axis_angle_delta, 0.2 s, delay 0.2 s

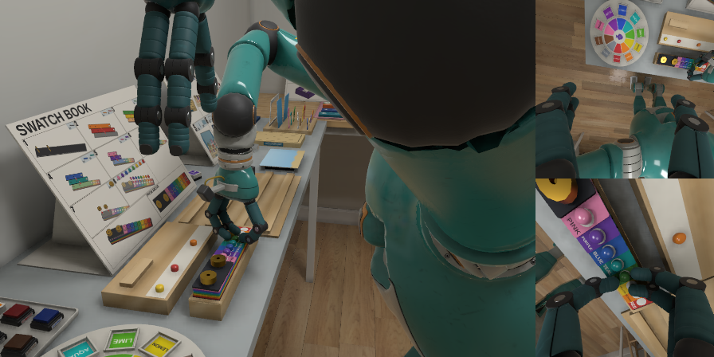R 391 -60 41, 0 0 -100, 85 -53 0, 12, tips 0 -15 129, 12 15 132, -12 12 130. L 375 250 346, 0 0 -100, 0 -100 0, 126, tips 0 75 145, 12 -74 147, -12 -74 147. Base. Camera 266 624 431, 9 -93 -36, -99 -10 0

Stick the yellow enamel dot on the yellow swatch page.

right position: 1.2 1.7 1.9; rotation: -0.08 0.26 0.96 0.1; gripper: 1.3; thumb: 0.0 0.0 0.0; index: 0.0 -0.1 -0.1; middle: 0.0 0.2 0.1
left rotation: 0.63 0.77 0.03 0.1
base: 0.0 0.0 0.0
